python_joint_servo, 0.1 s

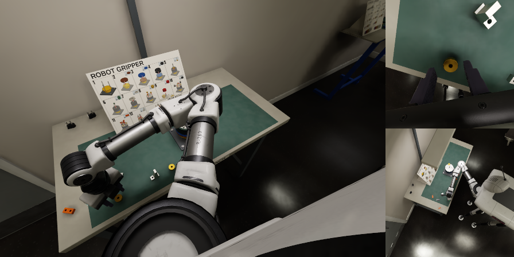R joints 37 91 -100 141 83 -83 61, 491 168 895, 0 0 -100, 70 -72 0, 46. Torso joints 686. Base. Head -21 51. Camera 241 -27 1472, 59 -22 -78, -36 -93 0
arm.servo_j([0.638, 1.584, -1.743, 2.466, 1.442, -1.452, 1.064])
arm.gripper.move(0.046)
torso.move(0.686)
base.move(0.000, 0.000, 0.000)
head.move(-0.365, 0.889)

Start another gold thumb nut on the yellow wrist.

arm.servo_j([0.637, 1.578, -1.760, 2.462, 1.426, -1.447, 1.062])
